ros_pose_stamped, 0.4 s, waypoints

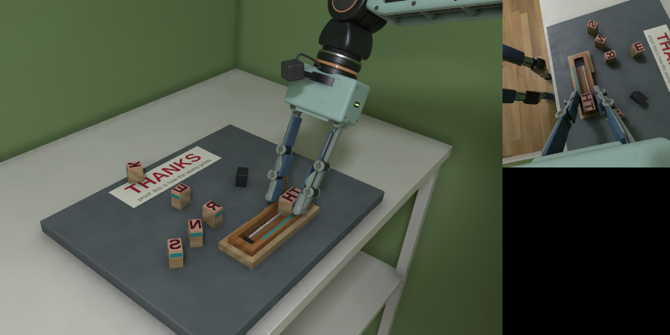R 586 -89 69, -15 42 -89, 95 33 0, 35. Camera 122 300 493, 70 -48 -54, -54 -84 6
pose: {position: {x: 0.5862, y: -0.0890, z: 0.0687}, orientation: {x: -0.564, y: -0.793, z: -0.134, w: 0.188}}
gripper: {position: 0.0353}

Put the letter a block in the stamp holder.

pose: {position: {x: 0.5866, y: -0.0888, z: 0.0768}, orientation: {x: -0.564, y: -0.793, z: -0.135, w: 0.187}}
gripper: {position: 0.0382}
